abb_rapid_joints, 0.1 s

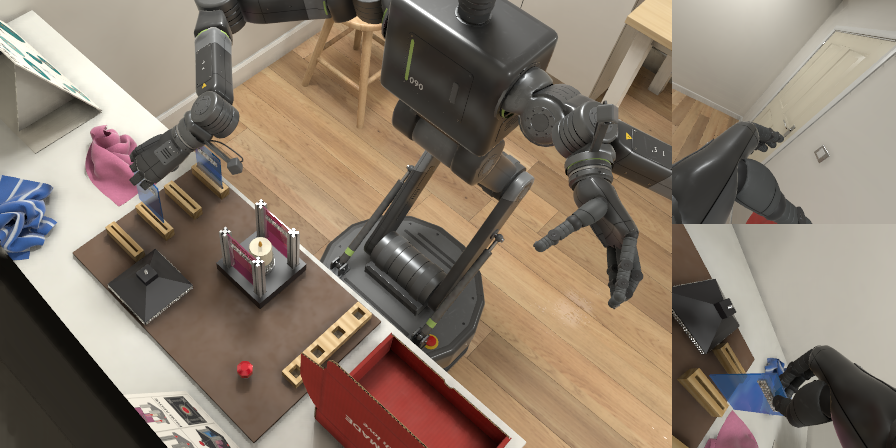R joints 69 52 -75 105 24 -81 38, 557 -325 978, 15 -54 -83, 99 12 10, 0, tips 16 41 124, 22 54 125, 5 52 126, -10 40 61, -20 37 58. L joints 22 99 23 136 46 -101 155, 366 460 1374, 98 12 -19, 12 -99 4, 96, tips 15 12 123, 21 -106 124, 4 -106 125, -13 -107 122, -28 -104 102. Torso joints 333. Base. Camera 969 537 2205, -42 -35 -84, -70 71 5
T_ROB_R: MoveAbsJ [69.2,51.7,-75.2,104.6,24.0,-80.7,38.3], vmax, fine, tool0;
T_ROB_R: g_MoveTo 0.0;
T_ROB_R: Set_thumb [15.8,40.9,123.7];
T_ROB_R: Set_index [22.5,54.1,124.7];
T_ROB_R: Set_middle [5.5,52.5,125.6];
T_ROB_R: Set_ring [-9.6,39.8,61.2];
T_ROB_R: Set_little [-19.7,36.9,58.0];
T_ROB_L: MoveAbsJ [21.8,99.0,22.7,135.6,46.0,-101.2,154.6], vmax, fine, tool0;
T_ROB_L: g_MoveTo 96.0;
T_ROB_L: Set_thumb [15.0,12.0,123.1];
T_ROB_L: Set_index [21.1,-105.7,124.2];
T_ROB_L: Set_middle [4.0,-106.2,125.3];
T_ROB_L: Set_ring [-12.6,-106.9,121.5];
T_ROB_L: Set_little [-28.2,-104.4,102.2];
Set_torso [332.5];
Set_base [0.0,0.0,0.0];

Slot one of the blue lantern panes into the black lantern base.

T_ROB_R: MoveAbsJ [72.9,55.3,-72.5,108.4,31.4,-77.3,28.9], vmax, fine, tool0;
T_ROB_R: Set_thumb [18.1,61.4,114.5];
T_ROB_R: Set_index [21.0,44.7,120.8];
T_ROB_R: Set_middle [5.1,40.8,119.3];
T_ROB_R: Set_ring [-9.8,39.9,60.6];
T_ROB_R: Set_little [-19.0,36.9,58.4];
Set_base [0.0,0.1,0.0];
